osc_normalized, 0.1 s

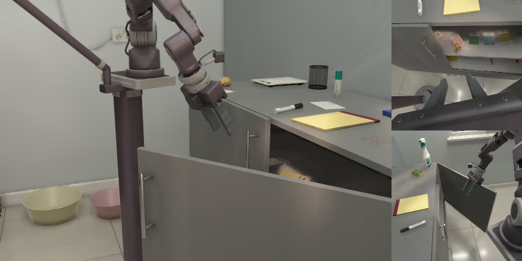R 517 -13 889, 0 55 -84, 100 1 1, 48. Camera 1317 -717 1168, -77 59 -26, 61 79 -1

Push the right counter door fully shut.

[-0.004, -0.139, 0.052, -0.048, 0.004, 0.029, 0.13]
